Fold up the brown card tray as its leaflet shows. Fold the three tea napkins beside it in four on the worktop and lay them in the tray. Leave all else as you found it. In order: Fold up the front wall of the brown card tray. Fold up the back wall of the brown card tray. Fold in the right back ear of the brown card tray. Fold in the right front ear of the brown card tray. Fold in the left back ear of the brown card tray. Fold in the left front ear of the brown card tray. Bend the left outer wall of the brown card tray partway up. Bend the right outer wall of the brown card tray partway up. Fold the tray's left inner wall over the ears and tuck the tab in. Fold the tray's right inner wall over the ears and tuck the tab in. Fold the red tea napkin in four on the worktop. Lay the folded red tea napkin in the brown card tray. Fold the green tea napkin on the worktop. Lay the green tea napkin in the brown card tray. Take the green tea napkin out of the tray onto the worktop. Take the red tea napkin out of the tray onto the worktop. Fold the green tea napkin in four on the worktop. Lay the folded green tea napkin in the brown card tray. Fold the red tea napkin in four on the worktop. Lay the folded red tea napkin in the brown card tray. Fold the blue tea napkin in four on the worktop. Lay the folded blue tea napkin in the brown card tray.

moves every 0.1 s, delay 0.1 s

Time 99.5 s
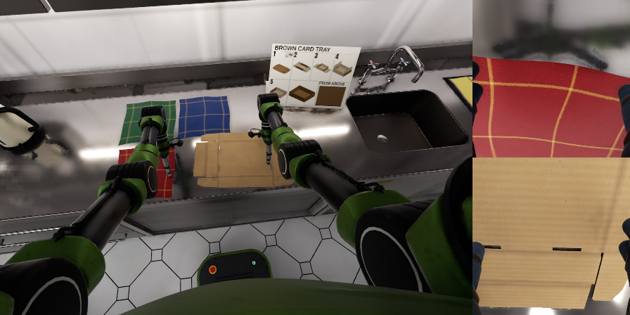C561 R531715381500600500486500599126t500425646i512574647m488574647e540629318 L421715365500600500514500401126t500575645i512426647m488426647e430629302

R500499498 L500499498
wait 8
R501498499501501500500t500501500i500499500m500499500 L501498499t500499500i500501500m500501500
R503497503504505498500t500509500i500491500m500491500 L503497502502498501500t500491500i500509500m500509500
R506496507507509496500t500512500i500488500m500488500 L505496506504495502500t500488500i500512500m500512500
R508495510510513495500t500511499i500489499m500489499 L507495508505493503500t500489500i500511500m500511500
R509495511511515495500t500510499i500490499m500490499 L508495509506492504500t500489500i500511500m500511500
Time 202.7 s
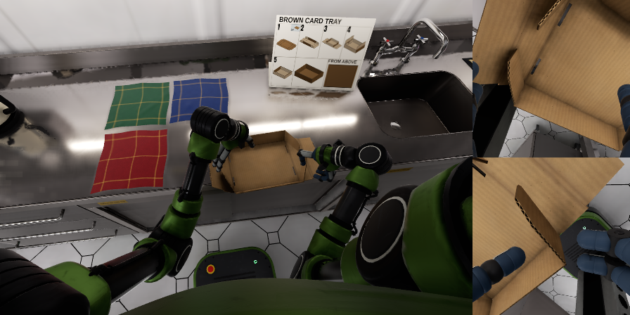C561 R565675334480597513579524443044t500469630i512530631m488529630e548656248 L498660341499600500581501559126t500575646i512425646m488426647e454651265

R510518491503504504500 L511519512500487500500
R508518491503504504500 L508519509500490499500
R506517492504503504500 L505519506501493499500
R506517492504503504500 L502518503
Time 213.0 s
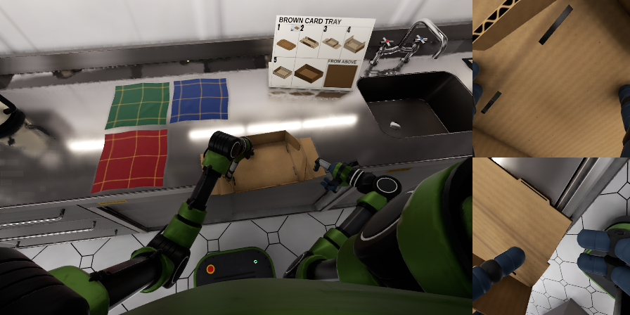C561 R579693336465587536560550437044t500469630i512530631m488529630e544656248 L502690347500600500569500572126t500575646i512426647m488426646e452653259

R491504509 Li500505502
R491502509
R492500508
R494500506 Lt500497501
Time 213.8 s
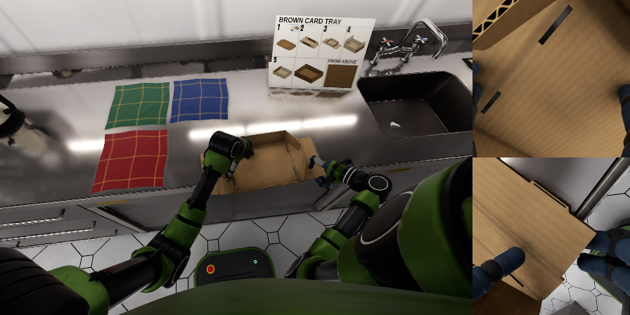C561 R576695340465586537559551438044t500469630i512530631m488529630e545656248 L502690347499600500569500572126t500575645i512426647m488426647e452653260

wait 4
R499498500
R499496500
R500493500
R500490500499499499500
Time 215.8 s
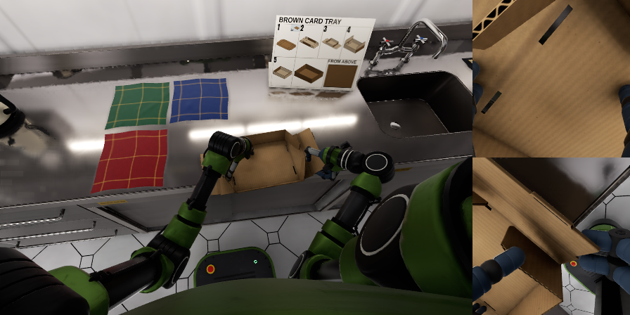C561 R570678341478594525573533441045t500469630i512530631m488532631e547656249 L502690348500600501569500573126t500575645i512426647m488426646e452653259

R478484495496495493500i500498499m500497499 L499506498
R477486495496494493500i500499500m500496499
R476488495495494493500m500496499
R475490494495494493500m500499500
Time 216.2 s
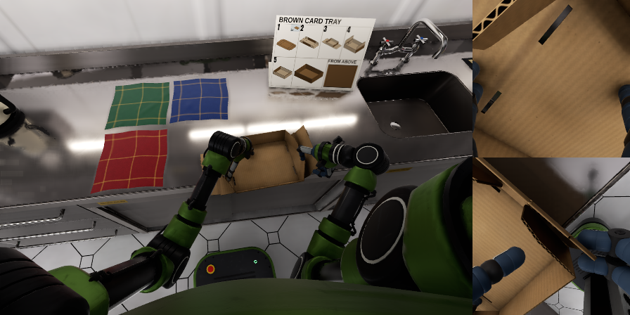C561 R564674339484597520579525444044t500469630i512530631m488530630e547656248 L502690347500600501569500573126t500575645i512426647m488426647e452653259

R475492494495494493500
R474495494496494493500m500501500
R475497494496495494500i500498499 Lm500507502
R477499494496495494500
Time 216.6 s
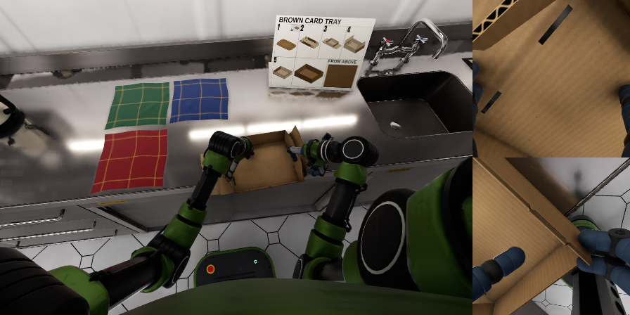C561 R556672337490599514584516448044t500469630i512531631m488529630e548656247 L502690347499600500569500572126t500575645i512426647m488426647e452653259

R479500494497496495500
R482501495497496495500
R484501495498497496500
R487502496498497497500
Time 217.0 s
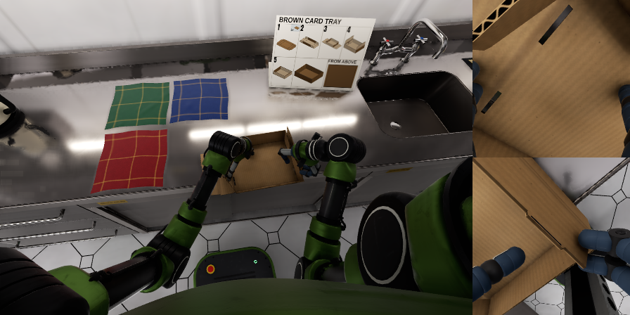C561 R550672336496599510587509452044t500469630i512531631m488530630e549656246 L502690347499600500569500572126t500575645i512426647m488426647e452653259

R489502497499498497500
R492501498i500497498
Ri500496498
hold
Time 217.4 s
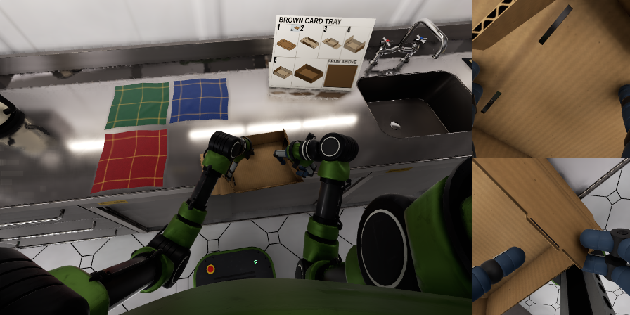C561 R547672335499600509588505454045t500469630i512532631m488530630e549656246 L502690347499600500569500572126t500575645i512426646m488426647e452653259

Ri500495499
Ri500494499
R499500499
Ri500494499
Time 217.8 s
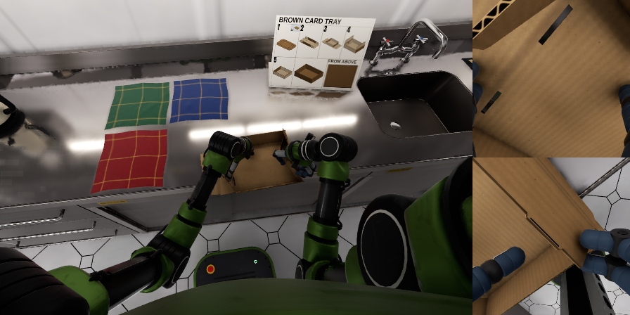C561 R547672335499600509588505454045t500469630i512532630m488530630e549656246 L502690347499600500569500572126t500575645i512426647m488426647e452653259

Ri500494499
Ri500494499
hold
Ri500494499
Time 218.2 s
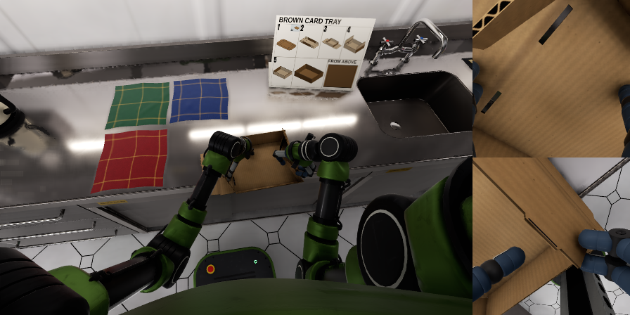C561 R547672335499600509588505454044t500469630i512531631m488530630e549656246 L502690347499600500569500572126t500575645i512426647m488426647e452653259

Rt500501500i500495499m500499500 Lt500497502
R503499500500500501500t500509500i500499500m500491500
R510497501500501502500t500512500i500500499m500488500
R519497503501502503500t500512500i500501500m500488500
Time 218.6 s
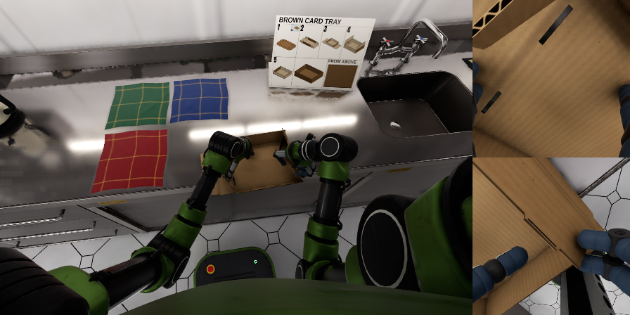C561 R548672335498600509588506454037t500474630i512530631m488526631e549656246 L502690347499600501569500572126t500575646i512426647m488426647e452653259

R527498505502503504500t500501499i500498500m500500499
R532500506503504505500t500503496i500492498m500499498 Li500502501
R535503506503504505500t500509492i500487496m500495496
R535506506503504505500t500514489i500485494m500490494
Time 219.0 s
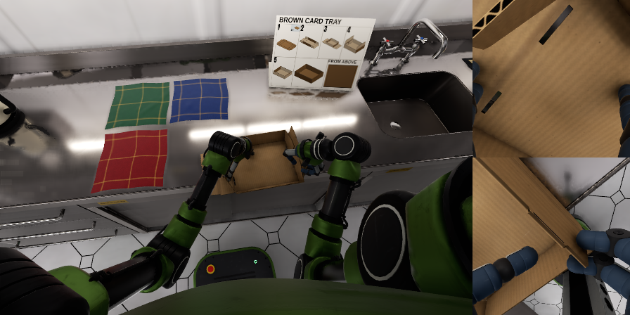C561 R561671334494599511587511452025t500481627i512527630m488520629e555655245 L507688344500600501569500573126t500575646i512426647m488426647e458652255

R533509506502503504500t500510493i500489496m500492496 Lt500497500
R529508506t500509497i500488497m500490497 Lm500506502
R525505505501501501500t500506501i500490498m500492499
R521497504t500506501i500491498m500493500
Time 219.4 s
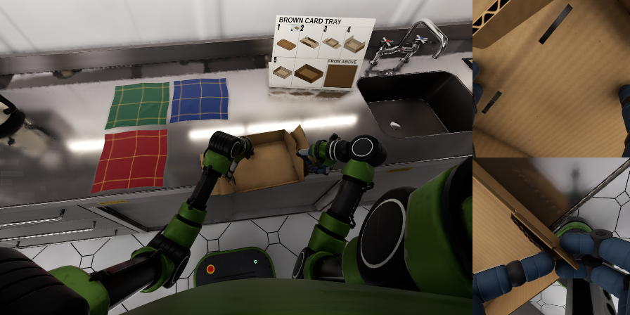C561 R566674339490599513584516449000t500495619i512514626m488508624e549656251 L502690347499600500569500573126t500575645i512426647m488426647e452653259

R517487503500501498500t500504502i500493499m500495501 Lt500497501
R512476502498499496500t500488508i500504505m500510507
R507468500497497494500t500485509i500505505
R500470500497496494500t500487507m500511505 L497506499t500496502m500505502
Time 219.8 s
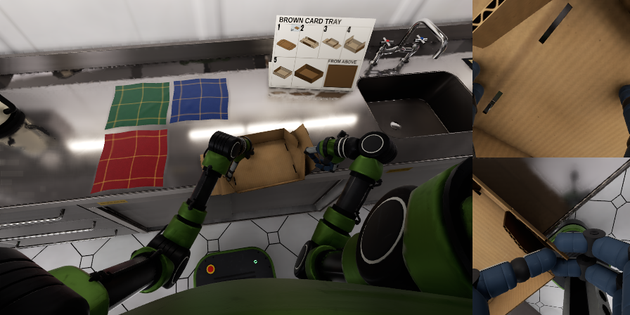C561 R576670337492599513585514449002t500492626i512513630m488509629e557655252 L507688344500600501568500573126t500575645i512427647m488427647e458652255

R493479502t500496502i500501501m500504501 L495505500t500497502
R488488505499498498500i500499499m500500499 L493505501500501499500
R484493507499498499500 L490505502m500505502
R481494510499498499500m500499500 L488506504t500498501i500501501
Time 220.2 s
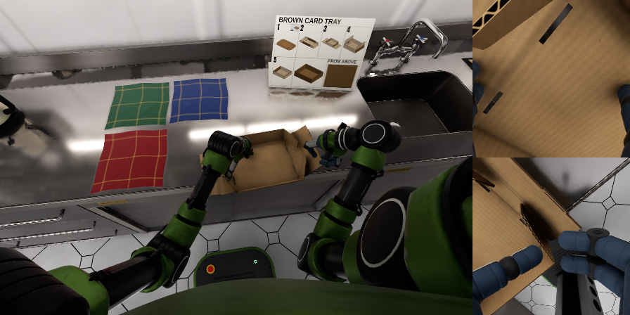C561 R569664341496599510587509451014t500484630i512515631m488515631e554656260 L501690348500600500569500573126t500575646i512427647m488427647e452653259

R478494512500498499500 L486506505m500504502
R473494514500498499500 L484506506501501500500
R469494515500497499500 L482506507
R465493517500497499500 L480506508501502500500m500504501
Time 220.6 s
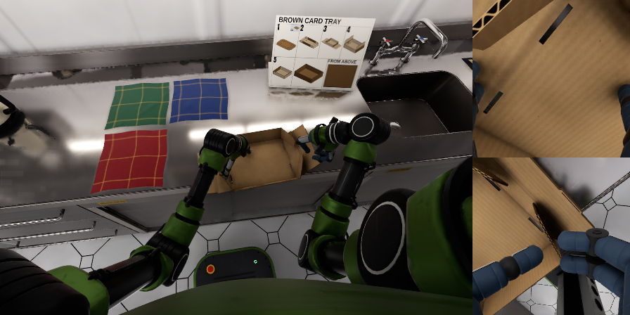C561 R563663345497599510588508453013t500484629i512514631m488514631e554655263 L498690350500600500569500572126t500575646i512426647m488427647e451653260

R461493520500496498500 L478506510i500501500m500503501
R457493523500496498500 L476506511500502500500
R454495525500496498500 L474506512
R451496527500496498500 L472506512500502500500t500498501
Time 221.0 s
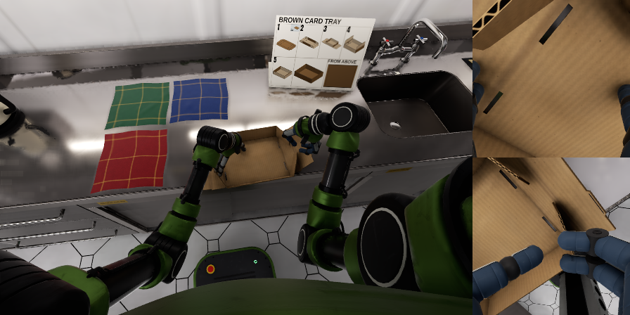C561 R551661351498600509590505457013t500484629i512514631m488514631e554655268 L493690353500600500570500571126t500575646i512427647m488427647e450653262

R449498527500496498500 L472505513
R448499527501495499500 L471505513501502500500t500498501m500502501
R449501527501495499500 L472506513i500499500
R451503526501495499500 L472506512
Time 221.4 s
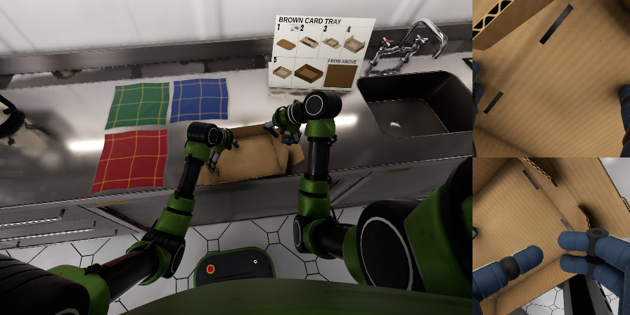C561 R536660360500600509592503461013t500484629i512514631m488514631e551654275 L485690357500600500571500570126t500575646i512427647m488427647e449652264

R453505525500496498500 L474506512
R456506523500496498500 L476506511500502500500m500502501
R460506521 L477506510t500499500
R464506519501497499500 L479506509
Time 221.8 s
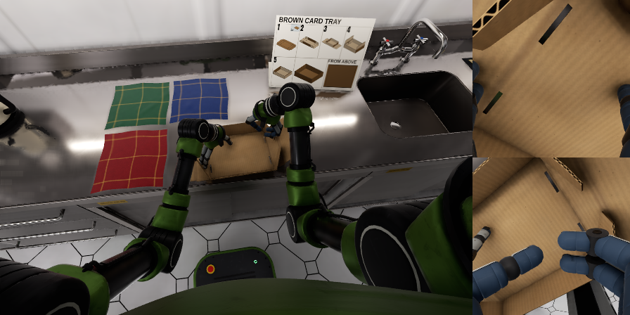C561 R522662368502600509594501465013t500484629i512514631m488514631e547652283 L478690361500600500572500569126t500575646i512426647m488426647e448652266

R469506516501497499500 L481505508
R473506514 L484505506
R477505511500498500500 L486505505501501500500i500501499m500502500
R480504510500498500500 L488505504
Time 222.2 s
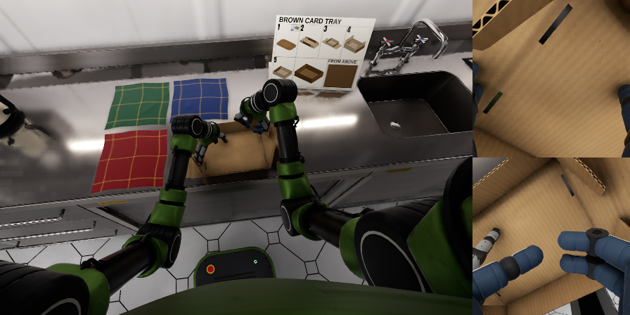C561 R513664373503600509595500468013t500484629i512514631m488514631e544650287 L473690363500600500573500569126t500575645i512426647m488427647e447651268

R483503508 L489505504m500501500
R487503506
R492501503501499500500 Li500500501
L496505500t500499501m500501501
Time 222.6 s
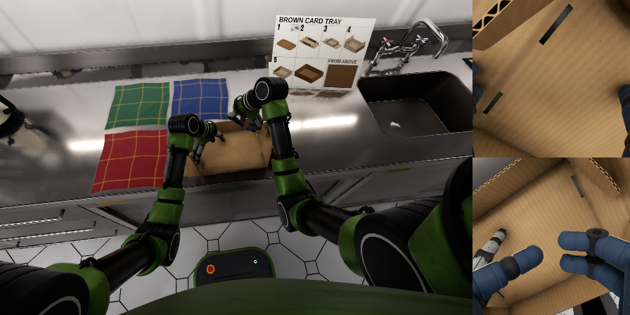C561 R508665375503600509595500469013t500484629i512514631m488514631e542648290 L471690365500600500573500568126t500575645i512426646m488426646e446651269

hold
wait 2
R499500500
R499501500 L497506499t500499500
Re500496500 Le499497498
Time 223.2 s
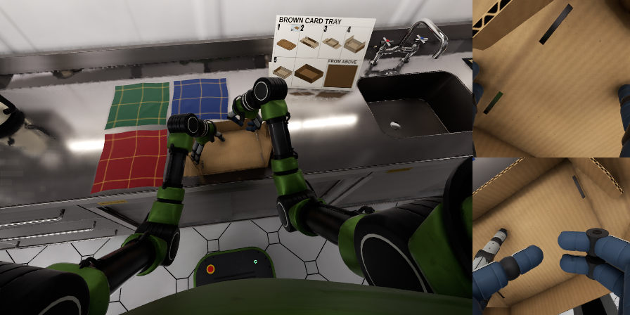C561 R507665376502599510595501470013t500484629i512514631m488514631e542648290 L471690365500600500573500568126t500575646i512426647m488426647e446651269

Re500493498 Le499493498
Re501489496 Le499488497
Re501485495 Le499485496
Re502482494 Le499481496
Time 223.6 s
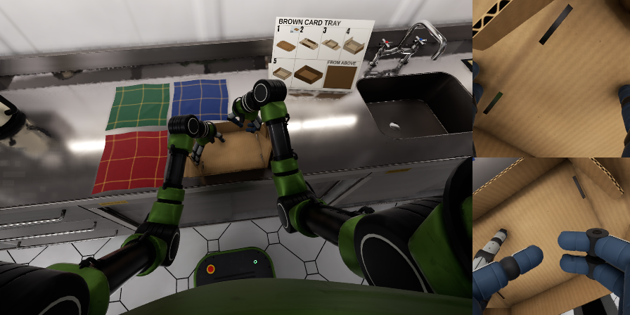C561 R504666372502599510595501470013t500484629i512514631m488514631e539647286 L468690361500600500573500569126t500575645i512426647m488426647e444650265

Re502479493 L498507499m500500501e499478496
Re502477492 Le499475496
Re502475492 Lm500501500e499473497
Re502474492 L498506498m500501500e499472497
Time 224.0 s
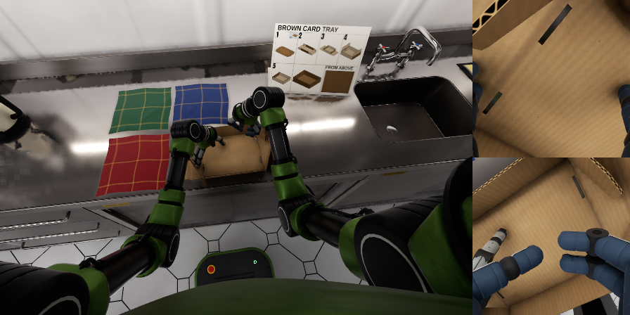C561 R510673378503599510595501470013t500484629i512514631m488514631e545648289 L473697367500600500573500568126t500575646i512426646m488426647e448650270

Re502474493 Le499472498
Re502475494 Lm500501500e499473499
Re501477495 Le500475499
Re501479496 Li500501501e500478500
